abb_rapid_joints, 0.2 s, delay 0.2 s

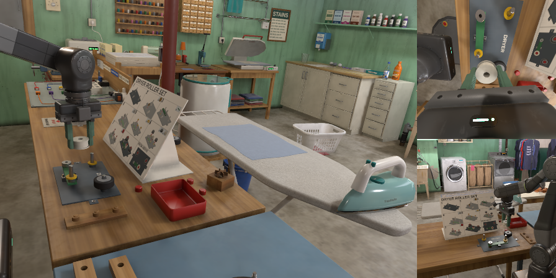R joints -29 6 105 0 69 108, 366 91 148, 0 -1 -100, 98 19 0, 45. Torso joints 382. Base. Camera 236 -830 501, 49 81 -34, 87 -49 9
MoveAbsJ [-28.5,5.7,105.1,-0.5,69.2,107.5], vmax, fine, tool0;
g_MoveTo 44.7;
Set_torso [382.0];
Set_base [0.0,0.0,0.0];

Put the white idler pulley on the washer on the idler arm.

MoveAbsJ [-32.5,4.4,111.0,0.0,64.4,111.3], vmax, fine, tool0;
g_MoveTo 34.7;
Set_base [-0.2,-0.1,0.0];
